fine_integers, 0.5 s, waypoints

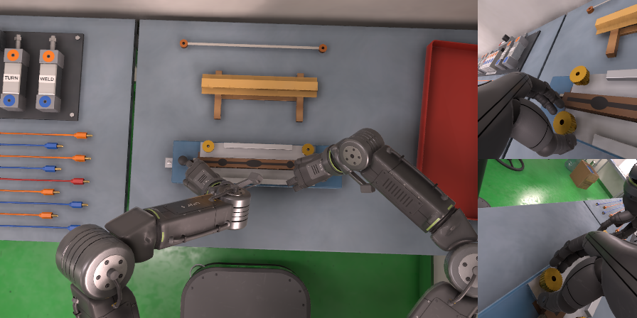R 488 -125 68, 0 -1 -100, -39 92 -1, 35, tips 13 15 105, 20 63 105, 6 64 106, -8 34 55, -18 33 50. L 490 107 70, 0 0 -100, -67 -74 0, 35, tips 13 -15 104, 20 -63 105, 5 -63 105, -9 -34 55, -18 -33 50. Base. Camera 403 25 1240, 11 1 -99, 3 -100 0
48824,-12485,6842,6262,-30769,190,3549,1308,1536,10486,2047,6330,10543,550,6360,10578,-814,3367,5508,-1829,3338,4950,49016,10675,7019,-29320,11232,69,3534,1270,-1522,10402,1957,-6327,10510,488,-6304,10518,-856,-3385,5520,-1791,-3274,4964,0,0,0

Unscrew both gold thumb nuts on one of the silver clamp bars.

48827,-12361,6968,-10645,-29606,101,3526,1295,1548,10486,2101,6250,10542,553,6368,10575,-813,3367,5518,-1729,3238,5048,48791,10615,7054,-19334,24838,87,3524,1256,-1535,10402,1956,-6342,10510,484,-6305,10513,-860,-3398,5461,-1767,-3277,4978,-1,0,3
